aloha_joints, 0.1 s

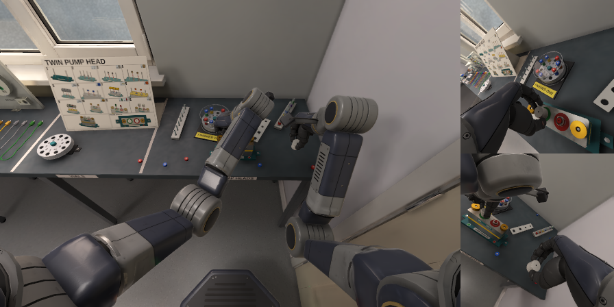R joints -6 34 10 112 -3 -108 -6, 499 -206 193, 0 0 -100, 100 1 0, 18, tips 14 30 124, 24 62 126, 5 63 125, -10 43 56, -22 41 51. L joints -34 55 3 52 -39 -97 70, 603 2 112, -1 0 -100, -69 -72 0, 25, tips 15 -27 125, 24 -67 126, 6 -66 125, -9 -40 66, -21 -39 59. Torso joints 581. Base. Head 0 52. Camera 109 -1 636, 61 0 -79, 0 -100 0
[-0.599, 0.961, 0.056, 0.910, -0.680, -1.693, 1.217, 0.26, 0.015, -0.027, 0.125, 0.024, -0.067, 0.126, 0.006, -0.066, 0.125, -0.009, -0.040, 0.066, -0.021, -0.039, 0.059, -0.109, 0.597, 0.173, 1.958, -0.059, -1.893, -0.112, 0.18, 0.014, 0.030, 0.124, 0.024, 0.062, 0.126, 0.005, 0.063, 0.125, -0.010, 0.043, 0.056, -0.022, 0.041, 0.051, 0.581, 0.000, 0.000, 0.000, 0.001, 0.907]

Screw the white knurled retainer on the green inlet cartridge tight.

[-0.597, 0.955, 0.053, 0.920, -0.674, -1.685, 1.199, 0.14, 0.015, -0.034, 0.125, 0.024, -0.061, 0.126, 0.006, -0.062, 0.126, -0.009, -0.040, 0.066, -0.021, -0.039, 0.059, -0.109, 0.597, 0.173, 1.957, -0.059, -1.893, -0.112, 0.03, 0.015, 0.041, 0.121, 0.023, 0.055, 0.124, 0.006, 0.058, 0.123, -0.010, 0.043, 0.055, -0.021, 0.041, 0.051, 0.581, 0.000, 0.000, 0.000, 0.002, 0.907]
